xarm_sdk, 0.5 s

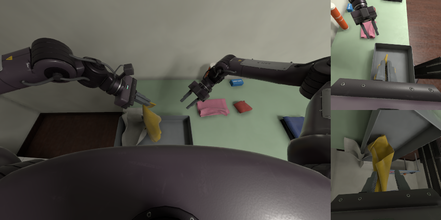R 440 -112 274, -44 69 -57, -84 -54 0, 44. L 362 77 414, 0 -65 -76, -100 -1 0, 3. Base. Head 0 62. Camera 121 0 803, 47 0 -88, 0 -100 0
right.set_servo_cartesian([439.7, -111.6, 274.4, -179.6, 54.9, -56.7])
right.set_gripper_position(337)
left.set_servo_cartesian([361.8, 76.9, 414.3, 179.9, -40.2, -89.6])
left.set_gripper_position(25)
base.move(0.0, 0.0, 0.0)
head.move(0.0, 62.0)

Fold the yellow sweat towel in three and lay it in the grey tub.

right.set_servo_cartesian([446.2, -66.7, 278.1, -180.7, 50.3, -40.9])
left.set_servo_cartesian([361.5, 77.6, 414.5, 179.9, -40.2, -89.7])
left.set_gripper_position(0)
base.move(0.0, 0.1, 0.0)
